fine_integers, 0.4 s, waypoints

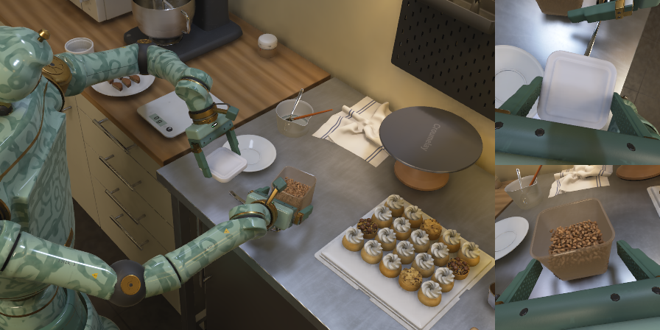R 666 126 43, 41 80 -45, 89 -45 0, 110. L 499 208 81, 34 -25 -91, -60 -80 0, 95. Camera 639 -1011 1195, -5 74 -68, 100 8 2
66647,12631,4280,-19486,-11927,-12048,10969,49868,20785,8073,27976,-9282,6110,9533

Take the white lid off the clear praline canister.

66670,12653,4299,-19471,-11917,-12071,11000,43126,22803,3561,27478,-10048,5943,8538
